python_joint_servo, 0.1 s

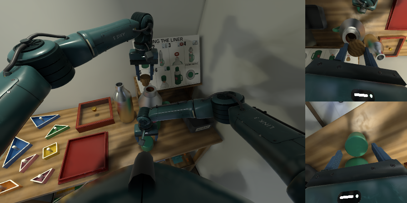R joints 70 8 -108 78 73 -67 77, 419 7 78, 0 -1 -100, -1 100 -1, 90. L joints 96 0 -88 48 -87 96 -132, 571 1 381, -1 0 -100, 1 100 0, 47. Torso joints 508. Base. Camera 110 -5 678, 71 -4 -71, -6 -100 0
right.servo_j([1.221, 0.137, -1.885, 1.362, 1.278, -1.170, 1.336])
right.gripper.move(0.090)
left.servo_j([1.679, 0.005, -1.530, 0.841, -1.510, 1.676, -2.306])
left.gripper.move(0.047)
torso.move(0.508)
base.move(0.000, 0.000, 0.000)

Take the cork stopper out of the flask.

right.servo_j([1.315, 0.194, -1.839, 1.486, 1.335, -1.252, 1.359])
left.servo_j([1.649, 0.162, -1.540, 0.998, -1.520, 1.653, -2.307])
left.gripper.move(0.035)
